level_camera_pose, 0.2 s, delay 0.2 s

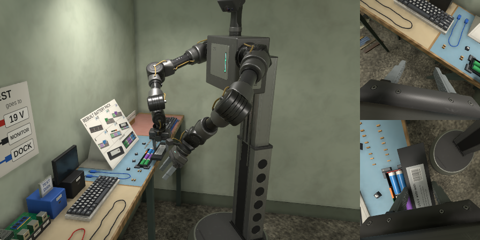R -105 656 1470, 4 98 20, 98 0 -18, 58. L -70 624 1138, -63 77 -13, -21 0 98, 73. Base. Camera 703, 0 31 95, 100 0 0
R474664617504598520598500482058 L483656535437577487479500598073 B500500500

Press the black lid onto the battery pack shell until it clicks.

R463665614501598520598502482050
